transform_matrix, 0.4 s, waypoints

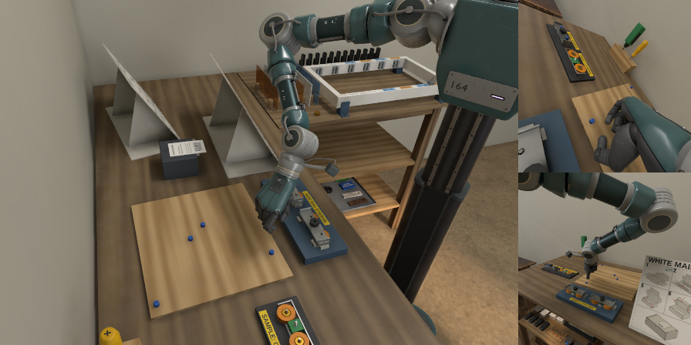R 401 -260 72, -1 1 -100, 100 8 -1, 12, tips 17 28 107, 17 66 107, 6 43 74, -10 40 66, -22 39 60. Base. Camera 968 119 754, -63 -49 -60, -64 77 4
matrix: -0.079 0.997 -0.009 0.401 0.997 0.079 0.005 -0.260 0.006 -0.009 -1.000 0.072; gripper: 0.012; thumb: 0.017 0.028 0.107; index: 0.017 0.066 0.107; middle: 0.006 0.043 0.074; ring: -0.010 0.040 0.066; little: -0.022 0.039 0.060
base: 0.000 0.000 0.000

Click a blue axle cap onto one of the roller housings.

matrix: 0.420 0.908 -0.007 0.428 0.908 -0.420 0.002 -0.249 -0.001 -0.007 -1.000 0.041; gripper: 0.011; thumb: 0.017 0.028 0.106; index: 0.017 0.066 0.108; little: -0.021 0.039 0.060
